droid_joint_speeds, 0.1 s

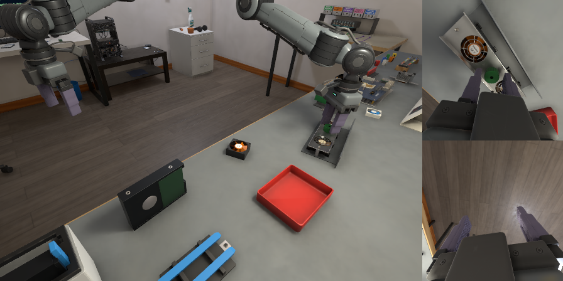R joints 25 -4 -9 60 1 -85 9, 562 -152 145, 0 0 -100, 0 -100 0, 94. L joints 0 -13 70 91 23 -78 34, 145 531 62, 0 0 -100, 81 59 0, 43. Torso joints 746. Base. Camera 838 474 439, -70 -38 -61, -48 88 1

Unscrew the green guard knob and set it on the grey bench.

[0.00, 0.00, 0.00, 0.00, 0.00, 0.00, 0.00, 0.00, -0.23, 0.07, -0.06, 0.03, -1.01, -0.12, -1.09, 0.55, 0.000, 0.000, 0.000, 0.00]
